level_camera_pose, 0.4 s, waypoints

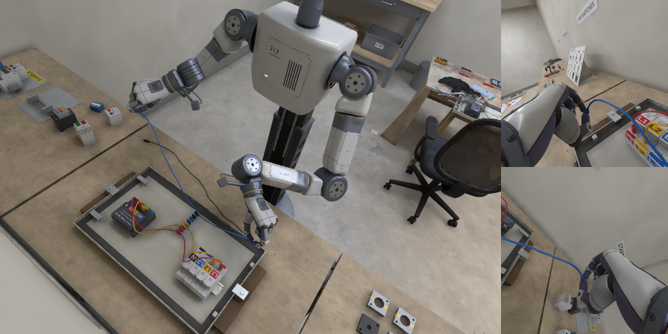R -281 674 761, -57 82 9, -65 -38 -66, 0, tips 18 36 106, 19 56 108, 7 45 62, -10 43 56, -22 42 51. L 120 792 379, -9 84 -54, -63 37 68, 0, tips 19 -36 106, 19 -56 108, 7 -45 62, -10 -43 56, -22 -41 51. Base. Camera 942, 11 76 64, 99 -14 0
R430669440443582509435462434000t500500500i500500500m500500500r500500500l500500500 L530698345491584446437537568000t500500500i500500500m500500500r500500500l500500500 B500500500

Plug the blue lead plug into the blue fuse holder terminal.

R423659441440580501435452441000t503523483i505479484 L503703342482567428407511534000t503477484i505522482
